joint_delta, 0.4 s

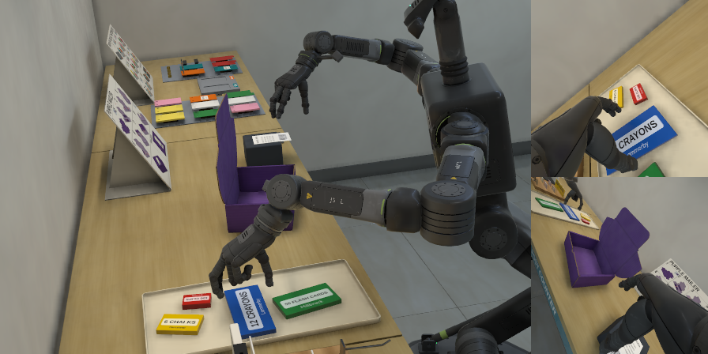R joints 106 78 -79 109 110 -61 -17, 482 -291 983, 12 13 -98, 66 73 18, 96, tips 15 -12 123, 23 104 125, 6 106 125, -10 40 66, -22 39 60. L joints 98 81 -88 102 65 -64 45, 518 476 867, -1 0 -100, -95 -32 0, 87, tips 15 4 124, 24 -97 125, 6 -98 125, -10 -40 66, -21 -39 60. Torso joints 184. Base. Camera 258 1755 1643, 14 -91 -38, -99 -12 -8

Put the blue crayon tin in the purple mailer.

R502500501500500498501500t500501500i500502500m500500500r500500501l501500500 L523497402498466568544499t500501500i500500500m500499500r500500501l500500500 T499 B500500500
